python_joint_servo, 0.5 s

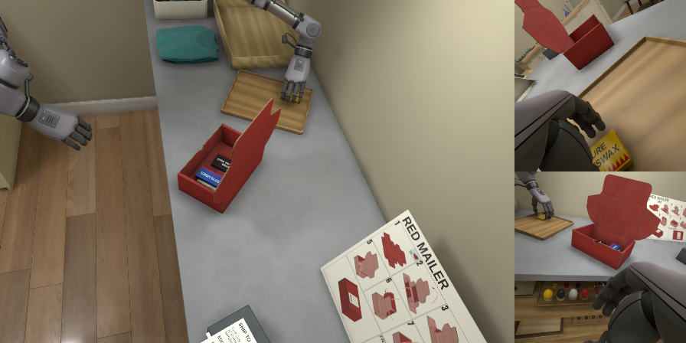R joints -25 -2 133 35 -88 -25, 268 -134 133, -23 30 -93, 80 60 0, 39, tips 15 19 125, 23 73 126, 5 74 126, -13 74 121, -34 74 109. L joints 16 45 43 84 -74 -102, 381 586 30, 3 2 -100, -55 83 0, 62, tips 14 -8 124, 24 -86 125, 5 -86 125, -14 -86 122, -36 -87 110. Torso joints 678. Base. Camera 1080 -271 986, -40 45 -80, 62 78 12
right.servo_j([-0.429, -0.043, 2.326, 0.614, -1.541, -0.443])
right.gripper.move(0.039)
right.move_thumb(0.015, 0.019, 0.125)
right.move_index(0.023, 0.073, 0.126)
right.move_middle(0.005, 0.074, 0.126)
right.move_ring(-0.013, 0.074, 0.121)
right.move_little(-0.034, 0.074, 0.109)
left.servo_j([0.281, 0.791, 0.755, 1.474, -1.291, -1.772])
left.gripper.move(0.062)
left.move_thumb(0.014, -0.008, 0.124)
left.move_index(0.024, -0.086, 0.125)
left.move_middle(0.005, -0.086, 0.125)
left.move_ring(-0.014, -0.086, 0.122)
left.move_little(-0.036, -0.087, 0.110)
torso.move(0.678)
base.move(0.000, 0.000, 0.000)

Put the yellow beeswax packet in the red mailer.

right.servo_j([-0.429, -0.042, 2.326, 0.615, -1.541, -0.442])
right.gripper.move(0.040)
right.move_ring(-0.013, 0.074, 0.122)
left.servo_j([0.334, 0.767, 0.667, 1.443, -1.290, -1.824])
left.gripper.move(0.056)
left.move_thumb(0.015, -0.013, 0.124)
left.move_index(0.024, -0.082, 0.125)
left.move_middle(0.005, -0.082, 0.125)
left.move_ring(-0.014, -0.083, 0.122)
left.move_little(-0.036, -0.085, 0.110)
